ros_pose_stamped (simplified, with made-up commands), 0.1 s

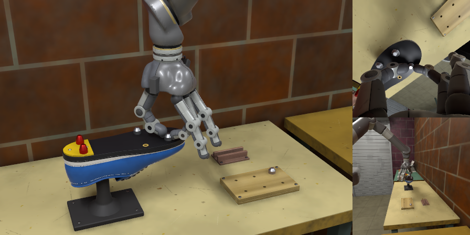R 591 190 177, 0 0 -100, -93 -38 0, 9, tips 0 -18 159, 30 100 174, 0 15 161, -30 98 175. Base. Camera -113 767 626, 70 -59 -41, -65 -76 -1
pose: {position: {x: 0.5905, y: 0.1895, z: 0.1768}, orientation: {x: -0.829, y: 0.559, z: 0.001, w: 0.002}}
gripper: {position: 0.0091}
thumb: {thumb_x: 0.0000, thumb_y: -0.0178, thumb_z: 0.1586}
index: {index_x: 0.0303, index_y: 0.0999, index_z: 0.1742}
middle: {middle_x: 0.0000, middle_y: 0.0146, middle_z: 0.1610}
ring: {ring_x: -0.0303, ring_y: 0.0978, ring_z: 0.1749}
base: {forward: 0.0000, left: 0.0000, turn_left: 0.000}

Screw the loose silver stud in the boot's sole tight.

pose: {position: {x: 0.5907, y: 0.1894, z: 0.1765}, orientation: {x: -0.848, y: 0.529, z: 0.001, w: 0.002}}
gripper: {position: 0.0000}
thumb: {thumb_x: 0.0000, thumb_y: -0.0173, thumb_z: 0.1581}
index: {index_x: 0.0303, index_y: 0.1024, index_z: 0.1732}
middle: {middle_x: 0.0000, middle_y: 0.0131, middle_z: 0.1600}
ring: {ring_x: -0.0303, ring_y: 0.1010, ring_z: 0.1733}
base: {forward: 0.0001, left: 0.0000, turn_left: 0.000}
